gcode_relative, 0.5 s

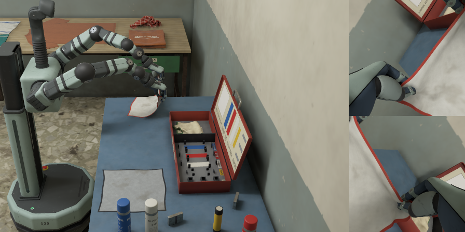R 664 -124 106, 13 1 -99, 98 17 13, 0, tips 12 37 104, 19 41 105, 4 39 106, -10 38 102. L 665 62 109, 15 0 -99, -97 18 -15, 0, tips 10 -35 104, 18 -41 105, 2 -39 106, -11 -38 102. Base. Camera 556 -1992 1132, 8 85 -52, 100 -8 3

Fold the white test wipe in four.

T1 G91 G1 X5.8 Y-2.5 Z0.1 A0.0 B0.2 C0.5 S0.0
T2 G91 G1 X2.9 Y-3.2 Z0.6 A0.0 B0.1 C1.0 S0.0
